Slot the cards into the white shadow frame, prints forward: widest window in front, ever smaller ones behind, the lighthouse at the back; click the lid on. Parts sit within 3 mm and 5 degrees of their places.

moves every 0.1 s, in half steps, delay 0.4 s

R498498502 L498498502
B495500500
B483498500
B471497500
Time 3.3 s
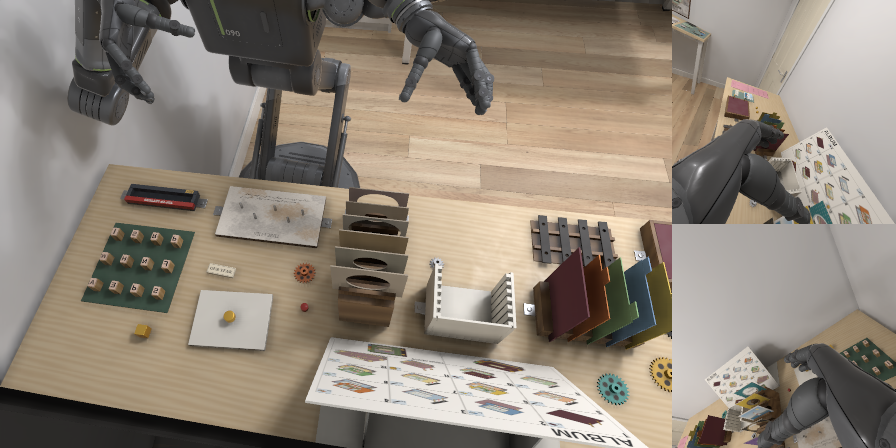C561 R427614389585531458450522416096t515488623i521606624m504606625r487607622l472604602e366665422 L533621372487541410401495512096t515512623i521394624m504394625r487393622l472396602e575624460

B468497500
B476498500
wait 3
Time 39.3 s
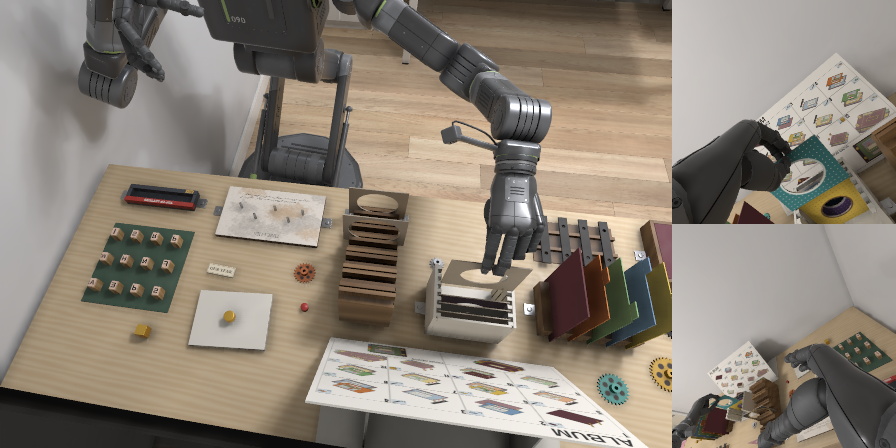C561 R429614401585532458450522416096t515488623i521606624m504606625r487607622l472604602e368665434 L554660323495588453515547587000t517448619i524436626m507436626r490460566l478461560e561665435

hold
hold
L495498503
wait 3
L499502504498500500500
L500506502
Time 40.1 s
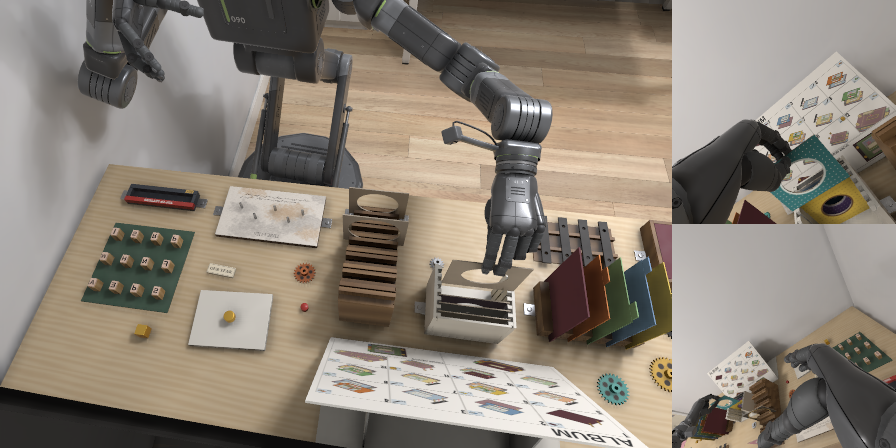C561 R429614401585532458450522416096t515488623i521606624m504606625r487607622l472604602e368665434 L553661323495588453515547587000t517448619i524436626m507436626r490460566l478461560e562665435

L500508502496500499500
L498510502
L497522503
L497536503
L500556502
L500568502
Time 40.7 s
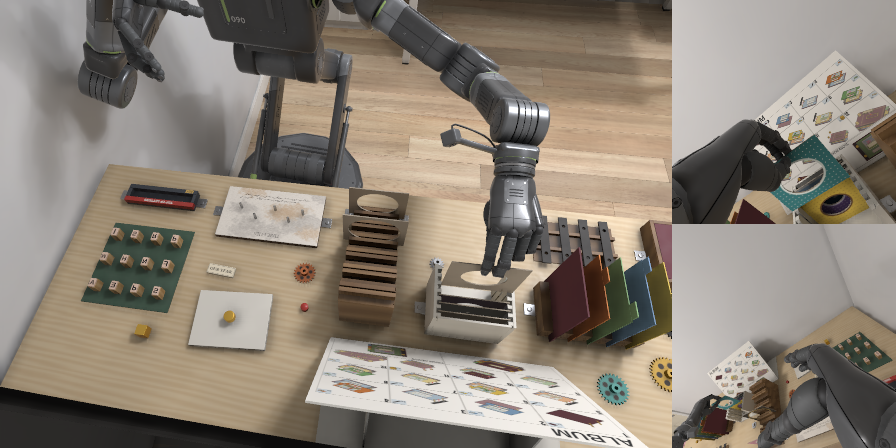C561 R429614401585532458450522416096t515488623i521606624m504606625r487607622l472604602e368665434 L554662323495588452515548587000t517448619i524436626m507436626r490460566l478461560e562666436

L500576502
L497572503
L497560503
L497542503
L500522502
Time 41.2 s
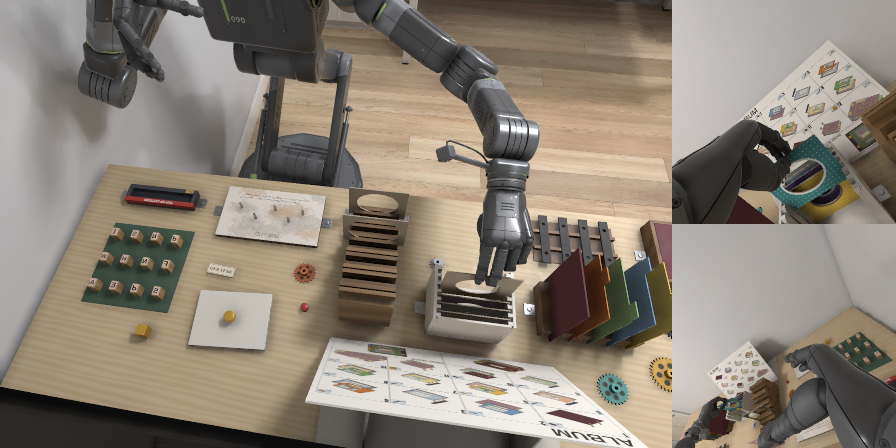C561 R429614401585532458450522416096t515488623i521606624m504606625r487607622l472604602e368665434 L554674323495587452515548586000t517448619i524436626m507436626r490460566l478461560e563671440

hold
hold
hold
L498494502t500501501i500501500m500501500
L497490503t500499500i500500501m500501500
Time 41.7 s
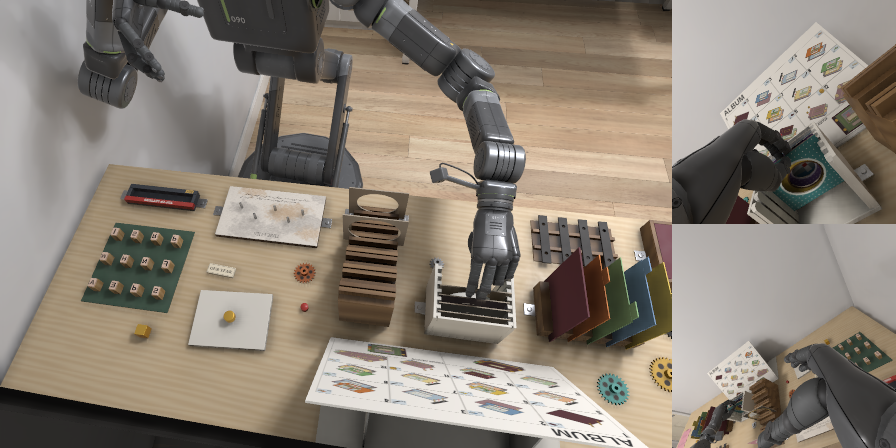C561 R429614401585532458450522416096t515488623i521606624m504606625r487607622l472604602e368665434 L553687323495587452515549586000t517448619i524436626m507436626r490460566l478461560e563676443

L495476513t500501500i500499500m500499500
L491464529i500499499m500498499
L484466560500498500500i500499499e543468553
L476474587502498502500m500502499e560448581
L469482591t499509502i500502500m500502500e557432583
L464488576t498513504i499504500m500504500e535456561
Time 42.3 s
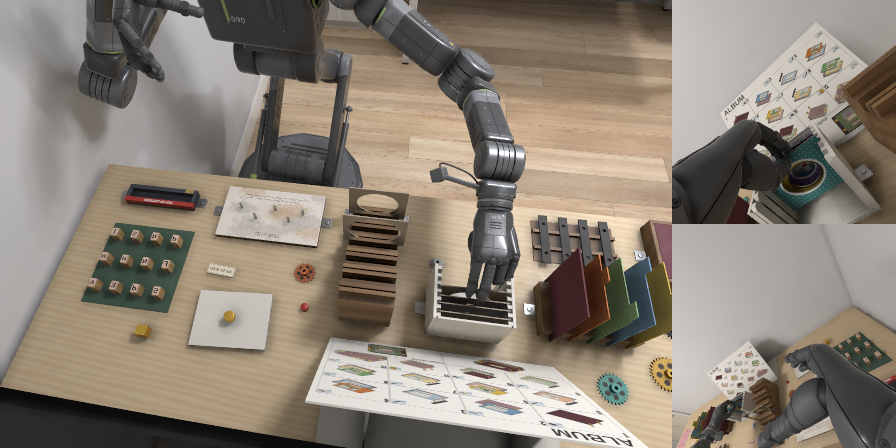C561 R429614401585532458450522416096t515488623i521606624m504606625r487607622l472604602e368665434 L553686324495587452515548586000t517449620i524435627m507435626r490460566l478461560e564675443

L460494567504502501500t498514504i499504500m500505500e516502547
L455496572t499510503e501548543
L450490585504500501500t500506502
L442488594t500504501
L435488590504500501500i500501500
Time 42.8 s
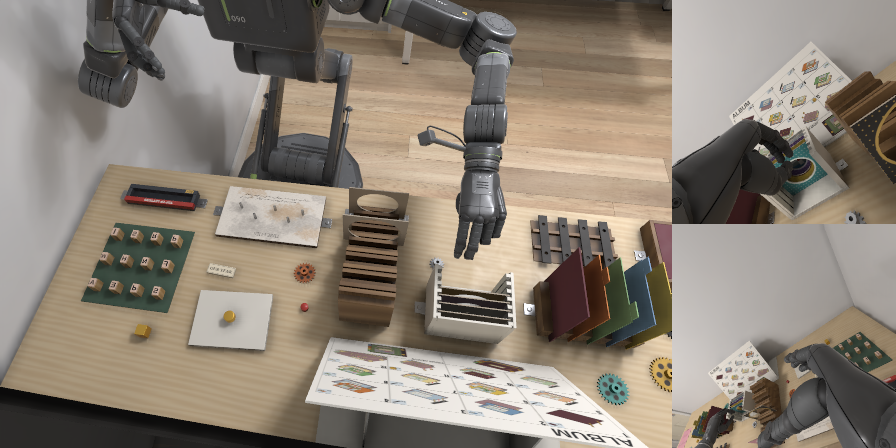C561 R429614401585531458450522416096t515488623i521606624m504606625r487607622l472604602e368665434 L548680341495587452514548586006t516456621i524435626m507435626r490460566l478461560e575664459

L424492581504500501500
L416496573504500501500
L410508564504500501500
L411520550504500501500
L433534532
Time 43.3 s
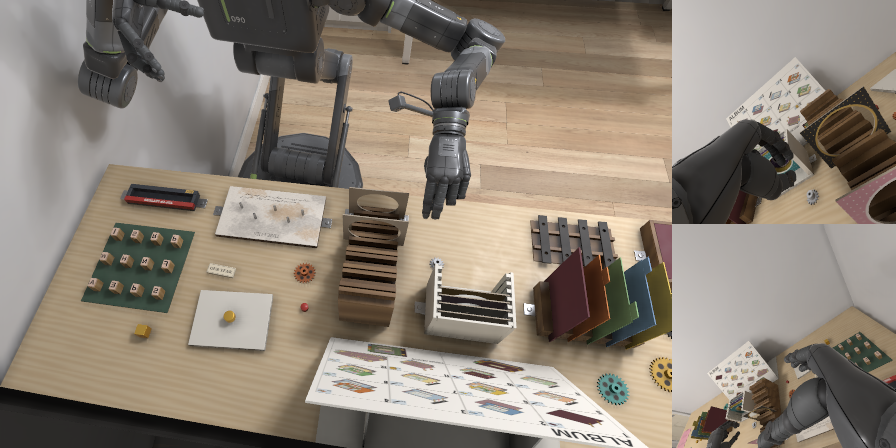C561 R429614401585531458450522416096t515488623i521606624m504606625r487607622l472604602e368665434 L535679361494589454514546588014t515467624i524438626m507439626r490460566l478461560e574677470

L462542516e493516505
L486540509e495520515
L497526512e494518519
L500512510e496512516
hold
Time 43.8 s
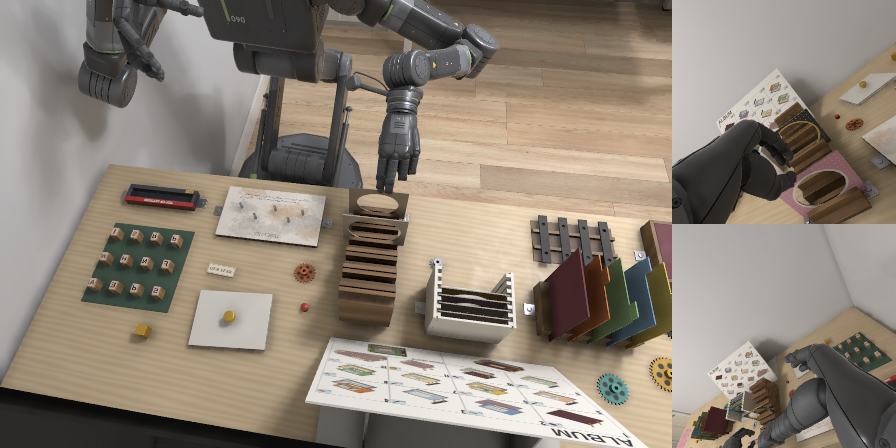C561 R428614401585531458450522416096t515488623i521606624m504606625r487607622l472604602e368665434 L515683376494590456513544589014t515467624i524439626m507439626r490460566l478461560e572681470

hold
Lm499500500
hold
hold
hold
